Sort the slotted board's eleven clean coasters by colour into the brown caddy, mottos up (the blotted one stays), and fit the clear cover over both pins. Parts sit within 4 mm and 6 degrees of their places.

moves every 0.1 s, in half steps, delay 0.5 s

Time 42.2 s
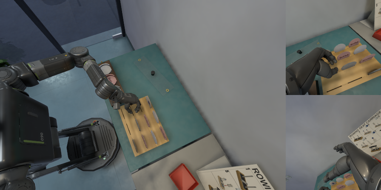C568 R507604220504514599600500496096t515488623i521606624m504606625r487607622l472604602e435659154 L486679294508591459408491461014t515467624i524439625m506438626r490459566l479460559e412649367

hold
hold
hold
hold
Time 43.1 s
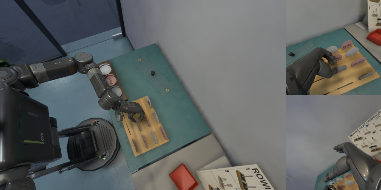C568 R507604220504514599600500496096t515488623i521606624m504606625r487607622l472604602e435659154 L489681287510591459408492462014t515467624i524439625m506438626r490459566l479460559e415650361

L501528487t500498500i500502500m500503499
L502534485t500496500i500504500m500506499
L502530485
L500518493t500496500i500504500m500504500
L498506497t500497500i500504500m500504500
Lt500497500i500504500m500504500
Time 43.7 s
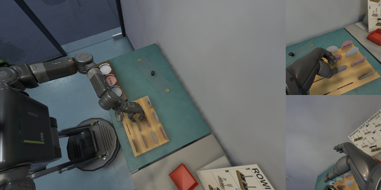C568 R507604220504514599600500496096t515488623i521606624m504606625r487607622l472604602e435659154 L489684286510591459408492461014t515467624i524439625m506438626r490459566l479460559e415652360

Lt500496500i500505500m500504500
Li500504500m500504500
L499494503t500497499i499501499m500501499
L499478503t501490496i499503498m500503498r500500498l500500498
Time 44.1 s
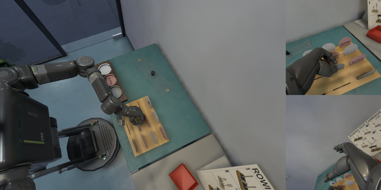C568 R508604220504514599600500496096t515488623i521606624m504606625r487607622l472604602e435659154 L490689283510590459408492462004t515463624i524444625m506444625r490459566l479460559e415655358

L499458506t501484493i498506497m499506496r500500497
L490446521498498508500l501500497
L481446541497496521500t501485494i498508497m499508496r500500497e501460523
L470458562495494529500r500500497l501500498e491462534
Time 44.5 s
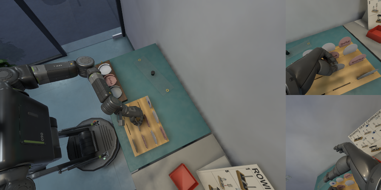C568 R507604220504514599600500496096t515488623i521606624m504606625r487607622l472604602e435659154 L490689283510590459408492461000t515462625i524447626m506448626r490459566l479460559e415655358

L461476572494494535500l500500498e483474540
L456490576493494538500r500500497l500500498e477484538
L457494575493494538500
L461496572493494538500r500499497l500499498
